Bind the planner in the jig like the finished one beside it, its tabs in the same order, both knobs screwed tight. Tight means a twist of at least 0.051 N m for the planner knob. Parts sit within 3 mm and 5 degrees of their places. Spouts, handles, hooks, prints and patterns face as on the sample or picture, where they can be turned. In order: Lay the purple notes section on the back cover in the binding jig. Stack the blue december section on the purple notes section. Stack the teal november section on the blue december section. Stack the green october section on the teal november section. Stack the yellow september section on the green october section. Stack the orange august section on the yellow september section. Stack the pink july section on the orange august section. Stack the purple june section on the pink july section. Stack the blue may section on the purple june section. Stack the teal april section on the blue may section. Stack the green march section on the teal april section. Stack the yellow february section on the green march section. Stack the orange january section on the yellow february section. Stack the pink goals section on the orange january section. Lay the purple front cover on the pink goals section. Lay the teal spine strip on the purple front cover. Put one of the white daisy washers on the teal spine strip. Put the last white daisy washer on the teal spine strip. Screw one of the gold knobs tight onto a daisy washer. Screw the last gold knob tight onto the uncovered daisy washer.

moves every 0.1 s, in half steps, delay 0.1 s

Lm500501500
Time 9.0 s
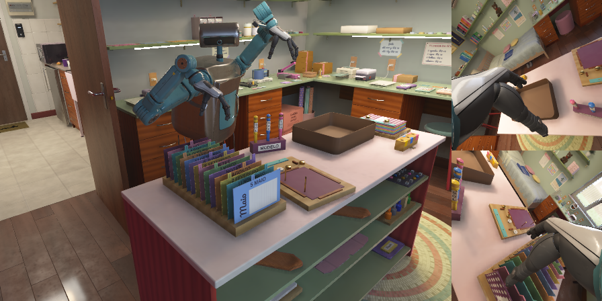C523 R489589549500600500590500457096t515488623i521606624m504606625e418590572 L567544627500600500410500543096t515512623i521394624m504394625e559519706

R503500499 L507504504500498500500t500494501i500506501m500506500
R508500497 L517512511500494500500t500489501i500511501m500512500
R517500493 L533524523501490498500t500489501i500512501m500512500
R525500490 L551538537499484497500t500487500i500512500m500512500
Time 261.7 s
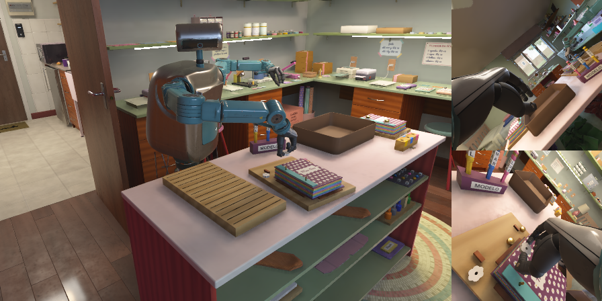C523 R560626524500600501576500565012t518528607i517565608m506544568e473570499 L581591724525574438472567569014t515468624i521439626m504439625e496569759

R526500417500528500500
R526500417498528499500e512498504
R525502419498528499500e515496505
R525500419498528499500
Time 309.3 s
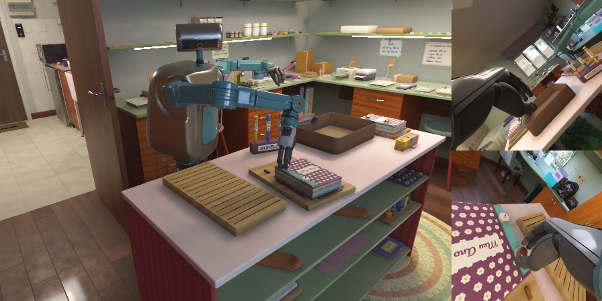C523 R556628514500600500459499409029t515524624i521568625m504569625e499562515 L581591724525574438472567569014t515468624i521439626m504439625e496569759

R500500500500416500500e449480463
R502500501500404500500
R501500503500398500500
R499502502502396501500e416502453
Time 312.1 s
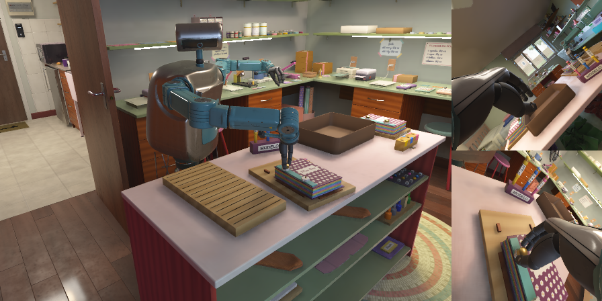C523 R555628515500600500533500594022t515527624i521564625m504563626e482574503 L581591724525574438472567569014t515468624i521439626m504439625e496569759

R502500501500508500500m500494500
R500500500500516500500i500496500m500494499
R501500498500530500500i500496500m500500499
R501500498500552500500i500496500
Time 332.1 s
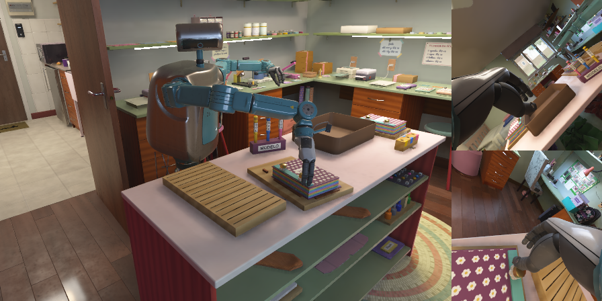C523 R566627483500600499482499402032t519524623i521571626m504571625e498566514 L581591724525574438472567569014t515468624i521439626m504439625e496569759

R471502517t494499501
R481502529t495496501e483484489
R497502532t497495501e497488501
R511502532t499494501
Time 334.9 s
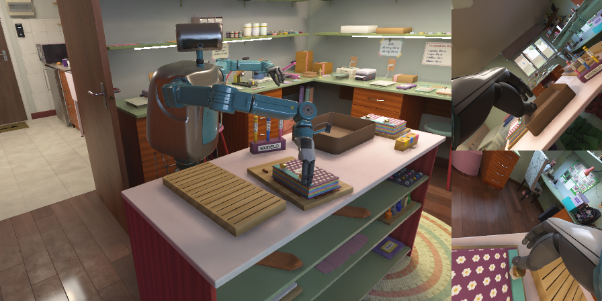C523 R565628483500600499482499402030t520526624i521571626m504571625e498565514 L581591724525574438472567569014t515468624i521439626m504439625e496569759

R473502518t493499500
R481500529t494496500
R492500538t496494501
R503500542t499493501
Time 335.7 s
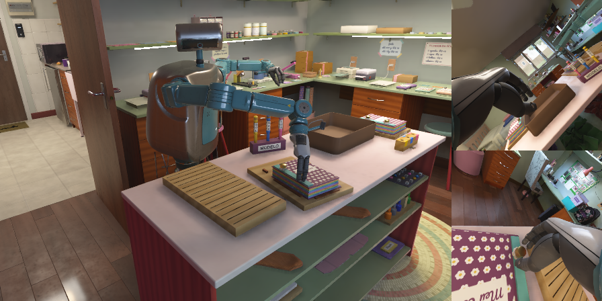C523 R567628493500600499487499401035t514521625i521571626m504571625e498564514 L581591724525574438472567569014t515468624i521439626m504439625e496569759

R501500498500452500500
R500500500501432498500
R499500502501420498500e435492456
R499500502500414500500
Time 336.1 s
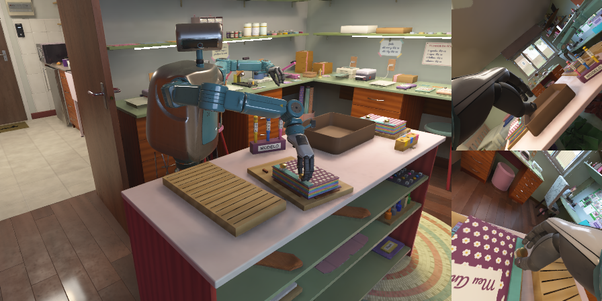C523 R567628492500600499540499408033t515523624i521571626m504571625e487562507 L581591724525574438472567569014t515468624i521439626m504439625e496569759

R501500503500412500500
R501500503502412501500
R500500500502412501500e448506478
R499500502503414499500
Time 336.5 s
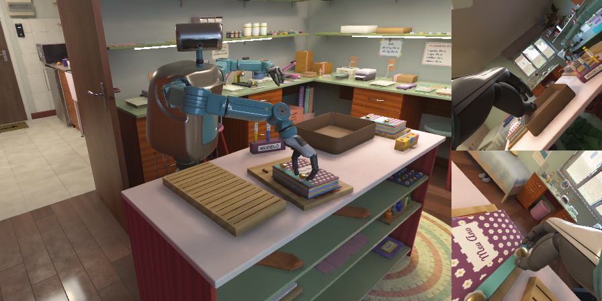C523 R567628493500600500588500452033t515523624i521571626m504571625e475564500 L581591724525574438472567569014t515468624i521439626m504439625e496569759

R500500500501420498500
R498500499500424500500
R498500499500426500500
R500500500500426500500
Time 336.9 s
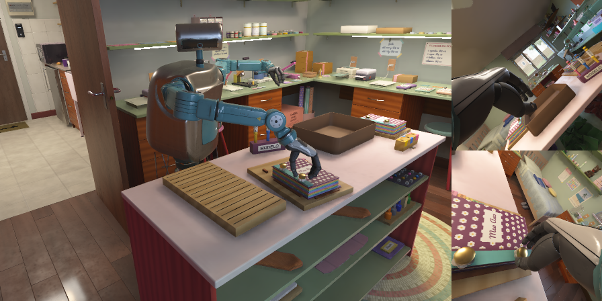C523 R567627493500600500600500499033t515523624i521571626m504571625e472568499 L581591724525574438472567569014t515468624i521439626m504439625e496569759

R499500502500424500500
R499500502500422500500
R499500502500426500500
R501500503501444498500
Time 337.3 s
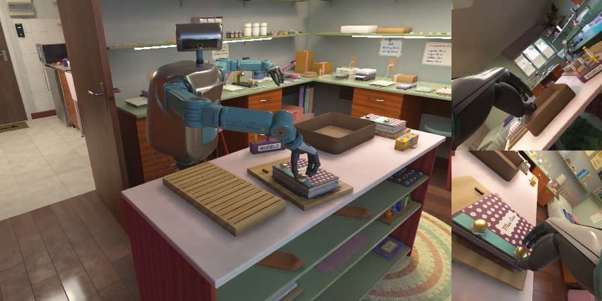C523 R567627493500600501586500552033t515523624i521571626m504571625e481574503 L581591724525574438472567569014t515468624i521439626m504439625e496569759

R501500503499466497500
R500500500498486499500
R498500499499496502500
hold
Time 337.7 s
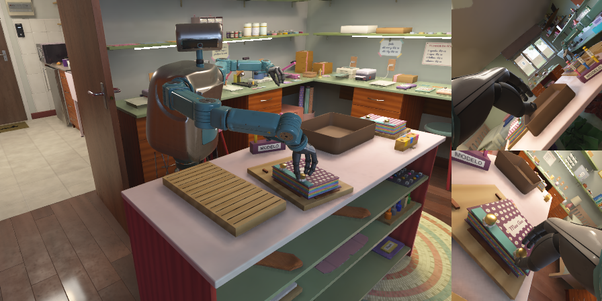C523 R566627494501600501576499564033t515523624i521571626m504571625e486575505 L581591724525574438472567569014t515468624i521439626m504439625e496569759

hold
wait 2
R501502498
hold
R501500498
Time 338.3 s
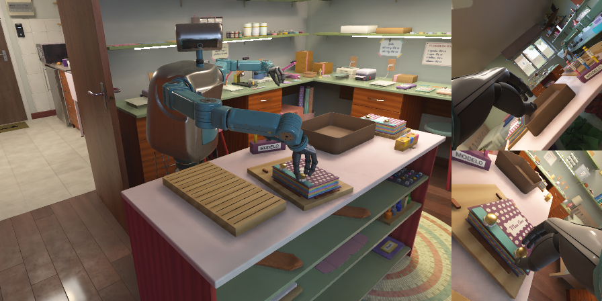C523 R567628493500600501577499564033t515523624i521571626m504571625e487575505 L581591724525574438472567569014t515468624i521439626m504439625e496569759

hold
hold
Rt500501500i500497500m500499500
R500500500500502500500t500505500i500494500m500495500
Ri500494500
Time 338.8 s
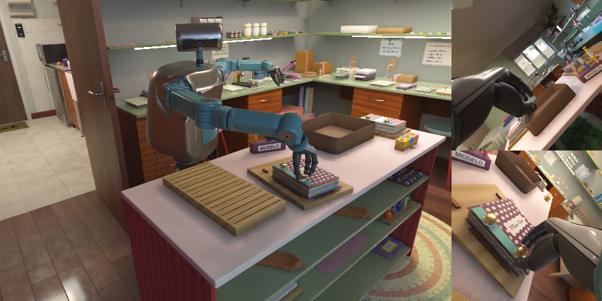C523 R567627493500600501577499564028t515525624i521567626m504569625e487575506 L581591724525574438472567569014t515468624i521439626m504439625e496569759

R500500500500504500500t500505500i500493500m500495500
R500500500500506500500t500502500i500493500m500495500
R500500500500508500500t501500500i500493500m500495500
R500500500500514500500t500499500i500493500m500495500
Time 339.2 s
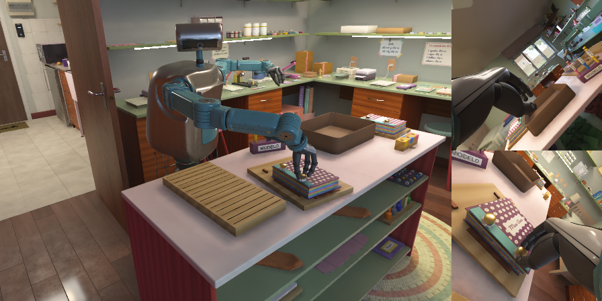C523 R567627493500600501579500561021t515526625i521562626m504563625e485575505 L581591724525574438472567569014t515468624i521439626m504439625e496569759

R500500500500526500500i500499499m500495500
R499500497500546500500m500495500
R499502497500566500500m500495500
R500500500498574499500m500494500e452472480
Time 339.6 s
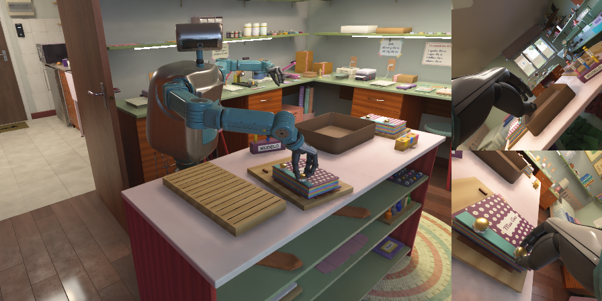C523 R567628493500600500595500532019t515525625i521562626m504558626e476573500 L581591724525574438472567569014t515468624i521439626m504439625e496569759

R500500500500574500500t501506499i500496499m500499499
R500500500501574498500t501509498i500494498m500499498
R500502500500576500500i500495499
R500500500500578500500t501507499m501498499e511474505
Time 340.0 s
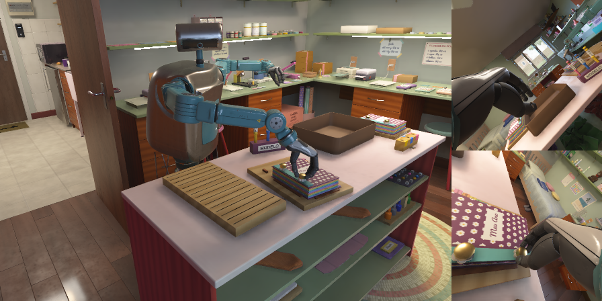C523 R567628493500600500597500478017t514527624i521560625m504559625e471567499 L581591724525574438472567569014t515468624i521439626m504439625e496569759

R501500498500582500500m501497499
R501500498500586500500
R501500498500588500500t503506499
R501500498497586501500e560490528
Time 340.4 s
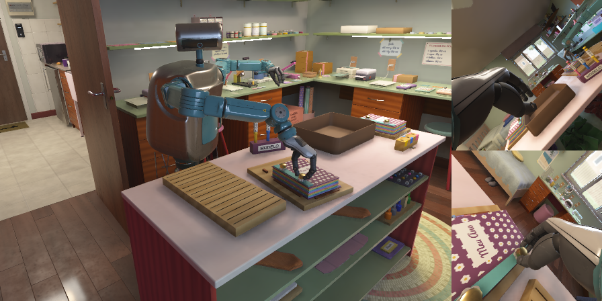C523 R567628493500600500560500420017t511527624i522559625m505559626e478564502 L581591724525574438472567569014t515468624i521439626m504439625e496569759

R501500498497582501500t506507499
R499500497500570500500
R498500499500548500500
R500500500500528500500
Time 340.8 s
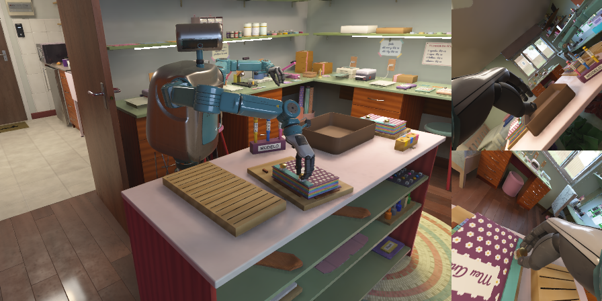C523 R567628492500600500523500403017t509527624i522558625m505559626e489564507 L581591724525574438472567569014t515468624i521439626m504439625e496569759

R500500500500514500500
hold
hold
R500500500499502502500t510509498i499497499m499495498
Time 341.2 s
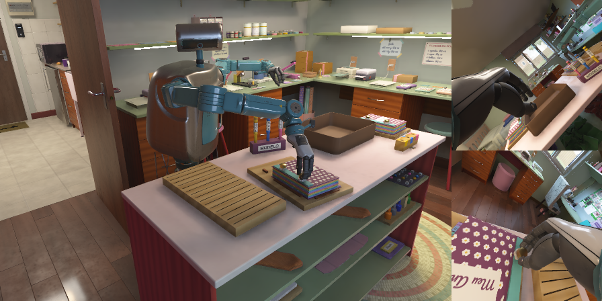C523 R567628492500600500517500402016t509527624i522558625m505559626e490564508 L581591724525574438472567569014t515468624i521439626m504439625e496569759

R500500500500504500500t513514497i499493498m500494498
R500500500500506500500t514517496i499491497m500493497
R500500500500508500500
R500500500500512500500
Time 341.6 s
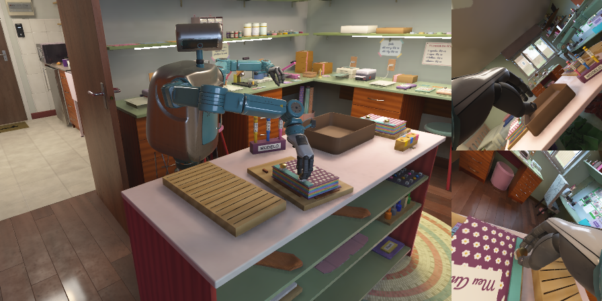C523 R567628492500600500513500401015t510528624i522558625m504559626e491564509 L581591724525574438472567569014t515468624i521439626m504439625e496569759

R500500500500518500500t513517495
R500500500500530500500e526498520
R500500500500542500500
R500500500500548500500
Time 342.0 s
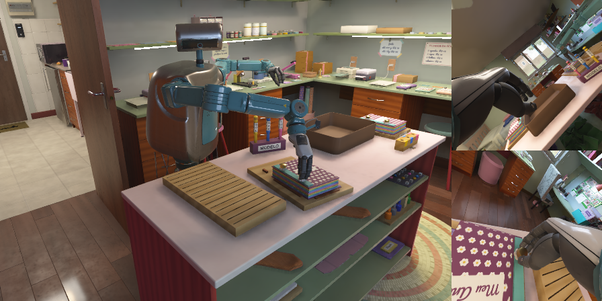C523 R567628492500600500494500400015t509528624i522558625m504559626e496565512 L581591724525574438472567569014t515468624i521439626m504439625e496569759

R500500500500552500500
R500500500500552500500
R500500500500548500500
R500498500500536500500i498491496
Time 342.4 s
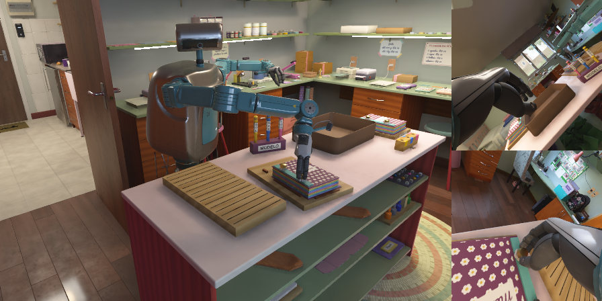C523 R567628492500600500459500409014t507529623i522557625m504560626e504568520 L581591724525574438472567569014t515468624i521439626m504439625e496569759

R497500501499522502500
R497500501499512502500
hold
hold
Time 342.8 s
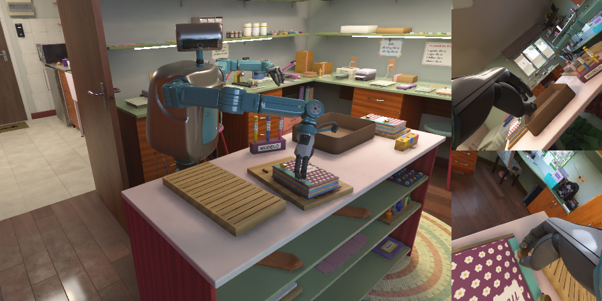C523 R567628492500600499450499413015t507529623i522556624m504560626e507569523 L581591724525574438472567569014t515468624i521439626m504439625e496569759

Rt513512497i499495498m500493497
Rt504504499i499498499m500498499
Rt500499500i500501500m500501500
Rt500499500i500501500m500501500
Rt502498500i500502500m500502500
Rt502497500i500503500m500502500
Rt503494500i500509500m500507499
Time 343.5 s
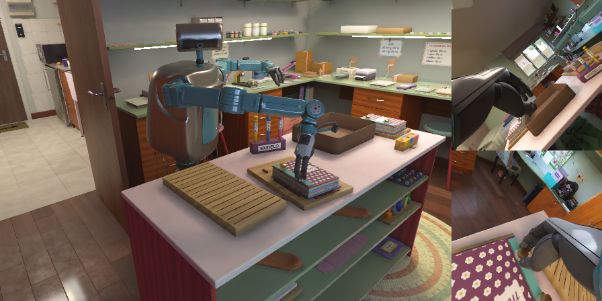C523 R567628492500600499450499414019t506526623i523559624m504563626e507569523 L581591724525574438472567569014t515468624i521439626m504439625e496569759

Rt505496501i500511501m500507499
Rt506499501i499512500m500505499
Rt506502501i499505501
Ri499500500
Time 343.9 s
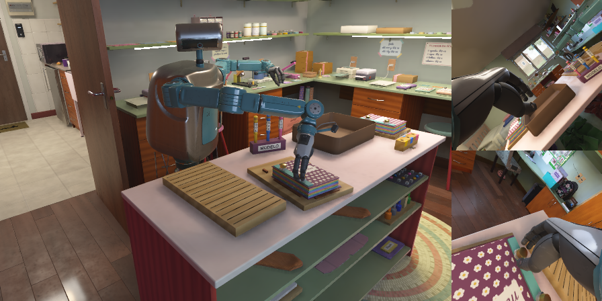C523 R566628492500600499450499414031t512523624i522571625m504569625e507569523 L581591724525574438472567569014t515468624i521439626m504439625e496569759

hold
Rt501501500
Rt501500500
hold
R500498500
R500492500
R500484500
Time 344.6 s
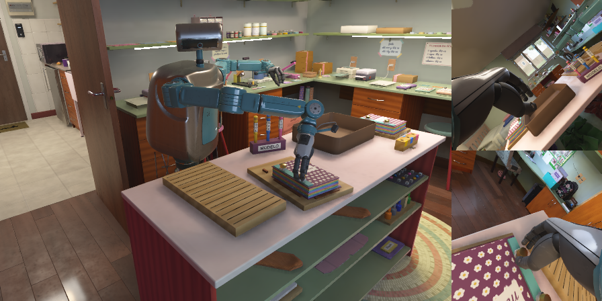C523 R566627492500600499450499414029t515525624i521569625m504569625e507569523 L581591724525574438472567569014t515468624i521439626m504439625e496569759

R500468500
R499454502
R493446510e486462493
R486444520
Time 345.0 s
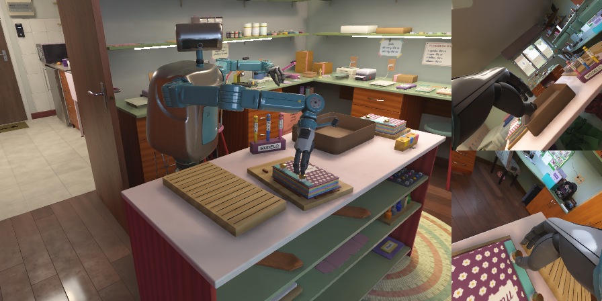C523 R566620492500600499450499414029t515525624i521569625m504569625e506564522 L581591724525574438472567569014t515468624i521439626m504439625e496569759

R478444527
R473450531e475460483
R478464525e479466489
R487480516e492476498
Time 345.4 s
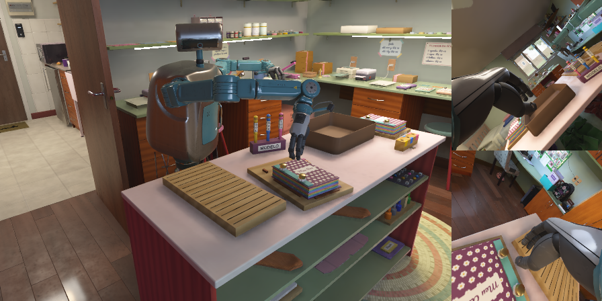C523 R561608499500600499450499413029t515525624i521569625m504569625e501555519 L581591724525574438472567569014t515468624i521439626m504439625e496569759

R496492507
R499496502
R499498502
hold
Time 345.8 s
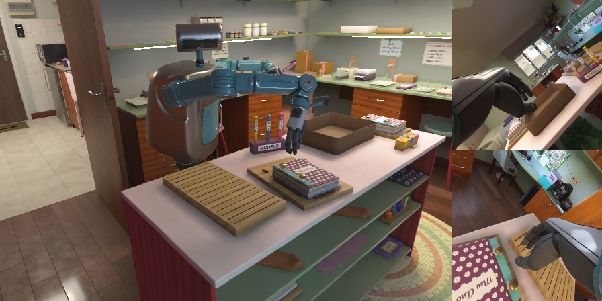C523 R560606500500600499450499414029t515525624i521569625m504569625e500554519 L581591724525574438472567569014t515468624i521439626m504439625e496569759

R500500500
hold
hold
hold
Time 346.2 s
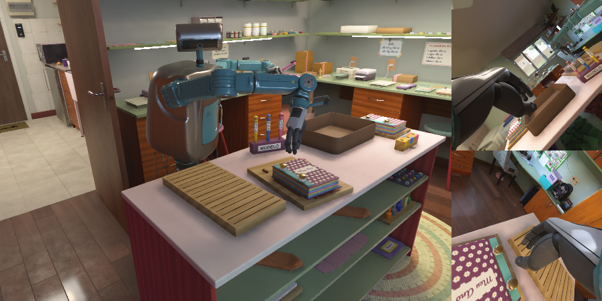C523 R560606500500600499450499414029t515525624i521569625m504569625e500554519 L581591724525574438472567569014t515468624i521439626m504439625e496569759

hold
hold
hold
hold
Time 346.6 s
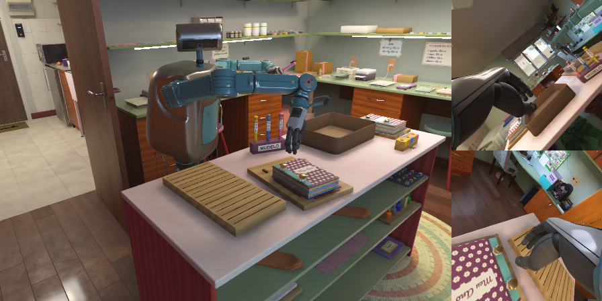C523 R560606500500600499450499414029t515525624i521569625m504569625e500554519 L581591724525574438472567569014t515468624i521439626m504439625e496569759

done
